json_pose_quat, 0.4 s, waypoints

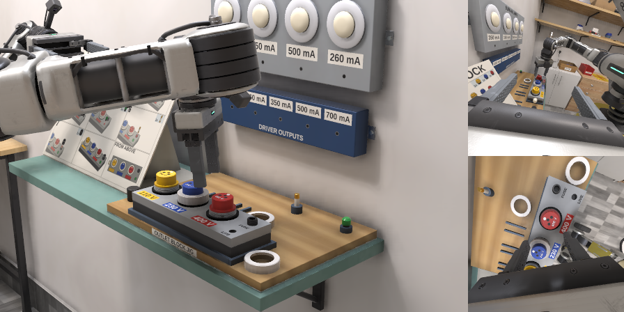R 423 -175 129, 6 -9 -99, -82 -58 0, 67. L 386 207 293, 8 -99 -7, -100 -8 1, 110. Camera -225 -1053 506, 60 74 -30, 78 -63 0
{"right": {"position": [0.423, -0.175, 0.129], "rotation": [0.023, 0.887, -0.459, 0.048], "gripper": 0.067}, "left": {"position": [0.386, 0.207, 0.293], "rotation": [0.467, 0.540, -0.493, 0.498], "gripper": 0.110}}

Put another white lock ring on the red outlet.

{"right": {"position": [0.421, -0.240, 0.129], "rotation": [0.005, 0.989, -0.060, 0.135]}, "left": {"rotation": [0.466, 0.541, -0.493, 0.498]}}
